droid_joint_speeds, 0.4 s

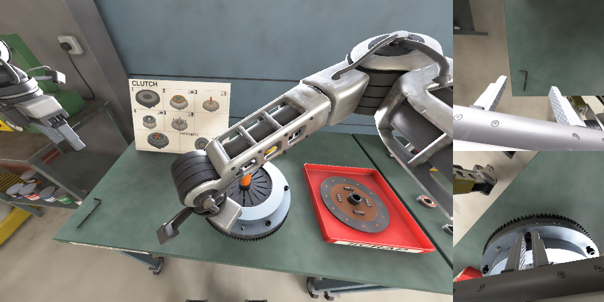R joints 100 2 -108 119 -94 79 -26, 271 19 114, 14 -10 -99, 59 81 0, 12. L joints 90 74 -77 95 -89 103 1, 419 419 232, -1 0 -100, -34 -94 1, 72. Torso joints 469. Base. Head 0 45. Camera 121 0 494, 71 0 -71, 0 -100 0

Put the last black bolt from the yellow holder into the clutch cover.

[0.01, 0.00, 0.01, 0.00, 0.01, 0.01, 0.00, 0.76, -0.13, 0.18, -0.04, 0.18, -0.02, -0.17, 0.03, 0.70, 0.000, 0.000, 0.000, 0.000, 0.00, 0.00]
